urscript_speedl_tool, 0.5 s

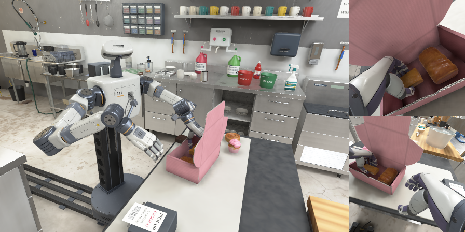R -76 475 753, 20 90 39, 89 0 -45, 58, tips 15 10 124, 21 83 125, 4 83 125, -12 84 122, -27 86 109. L 129 561 909, 0 99 -10, -85 5 52, 40, tips 15 -17 124, 21 -73 126, 4 -72 126, -13 -72 122, -28 -69 109. Camera 1484, 1 39 92, 100 -3 0

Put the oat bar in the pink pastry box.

speedl(in_tool([0.000, 0.000, 0.000, 0.00, 0.00, 0.00]), a=5) # right
rq_move(102) # right
set_thumb([0.000, 0.000, 0.000]) # right
set_index([0.000, 0.000, 0.000]) # right
set_middle([0.000, 0.000, 0.000]) # right
set_ring([0.000, 0.000, 0.000]) # right
set_little([0.000, 0.000, 0.000]) # right
speedl(in_tool([-0.005, 0.003, 0.055, 0.00, 0.00, 0.00]), a=5) # left
rq_move(187) # left
set_thumb([0.000, 0.000, 0.000]) # left
set_index([0.000, 0.000, 0.000]) # left
set_middle([0.000, 0.000, 0.000]) # left
set_ring([0.000, 0.000, 0.000]) # left
set_little([0.000, 0.000, 0.000]) # left
